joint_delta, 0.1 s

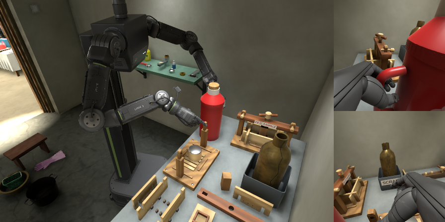R joints -5 45 -27 128 -8 -57 117, 468 -199 225, 53 53 -67, 71 -70 0, 60, tips 13 -11 103, 13 87 104, 5 37 62, -8 33 55, -18 33 50. L joints 66 35 -111 77 21 9 111, 539 45 142, -18 -72 -67, -97 25 -1, 12, tips 13 -27 104, 18 -51 106, 3 -52 105, -10 -52 102, -24 -54 92. Torso joints 870. Base. Camera 546 -929 769, -25 79 -56, 96 27 -5

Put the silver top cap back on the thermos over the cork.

R392439532473342484599499t500500500i500502499m500500499r500500500l500500499 L501500500500500500500499t500500500i500500500m500499500r500500500l500500500 B500500500
